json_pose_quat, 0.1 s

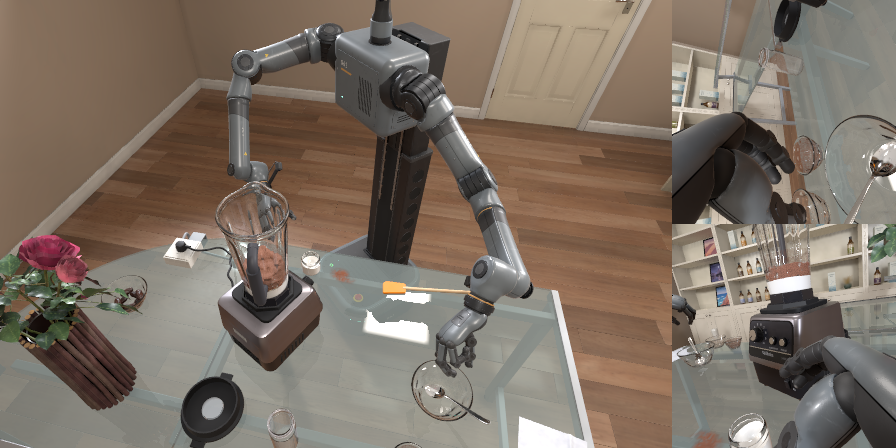R 456 97 146, -38 68 -63, 74 63 23, 87, tips 17 -5 124, 28 98 125, 6 98 125, -17 98 121. L 355 755 196, 12 57 -81, -97 24 3, 31, tips 17 -23 124, 26 -70 125, 6 -70 125, -13 -40 67. Camera 805 926 1035, -39 -59 -71, -84 54 1
{"right": {"position": [0.456, 0.097, 0.146], "rotation": [0.335, -0.331, -0.840, -0.271], "gripper": 0.087, "thumb": [0.017, -0.005, 0.124], "index": [0.028, 0.098, 0.125], "middle": [0.006, 0.098, 0.125], "ring": [-0.017, 0.098, 0.121]}, "left": {"position": [0.355, 0.755, 0.196], "rotation": [0.231, -0.583, 0.753, 0.200], "gripper": 0.031, "thumb": [0.017, -0.023, 0.124], "index": [0.026, -0.070, 0.125], "middle": [0.006, -0.070, 0.125], "ring": [-0.013, -0.040, 0.067]}}

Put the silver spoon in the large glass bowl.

{"right": {"position": [0.456, 0.098, 0.146], "gripper": 0.086, "ring": [-0.017, 0.097, 0.121]}, "left": {"position": [0.355, 0.753, 0.204], "rotation": [0.231, -0.583, 0.753, 0.198], "index": [0.025, -0.070, 0.125]}}
